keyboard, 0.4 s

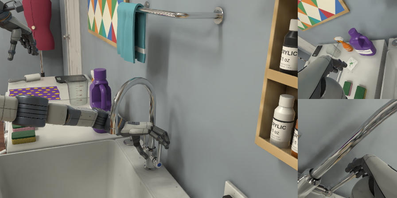R 34 495 958, 53 84 -11, 85 -52 11, 62, tips 15 8 125, 21 85 125, 4 86 125, -12 86 122, -27 89 109. L -440 211 1114, 0 100 0, -40 0 -92, 96, tips 15 12 123, 21 -106 124, 4 -106 125, -13 -107 122, -28 -104 102. Camera 1463, 1 31 95, 100 -3 0

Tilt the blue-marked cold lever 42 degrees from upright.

R> a23 f1 s11 e2 l2 x1
